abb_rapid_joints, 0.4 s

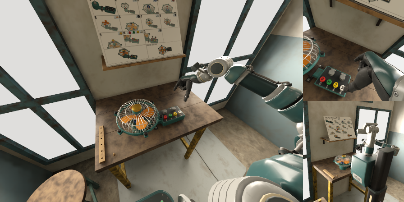R joints 95 90 -86 110 97 -60 26, 436 -336 155, -1 34 -94, 100 2 -1, 61, tips 15 -5 125, 15 99 126, 6 43 74, -10 40 66, -22 39 60. Torso joints 561. Base. Head -21 43. Camera 68 -35 497, 71 -26 -66, -36 -93 -2
MoveAbsJ [94.8,89.7,-85.6,109.8,97.5,-60.4,25.7], vmax, fine, tool0;
g_MoveTo 61.0;
Set_thumb [14.7,-4.9,124.6];
Set_index [14.9,98.7,125.5];
Set_middle [6.2,43.5,74.4];
Set_ring [-9.9,40.0,65.9];
Set_little [-21.5,38.9,59.7];
Set_torso [560.8];
Set_base [0.0,0.0,0.0];
Set_head [-20.8,43.5];

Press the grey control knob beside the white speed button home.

MoveAbsJ [95.7,90.3,-83.6,109.3,99.1,-63.5,24.8], vmax, fine, tool0;
g_MoveTo 61.8;
Set_thumb [14.8,-5.6,124.6];
Set_index [15.0,98.9,125.6];
Set_middle [6.1,43.5,74.5];
Set_ring [-9.9,39.9,65.5];
Set_little [-21.3,38.9,59.7];
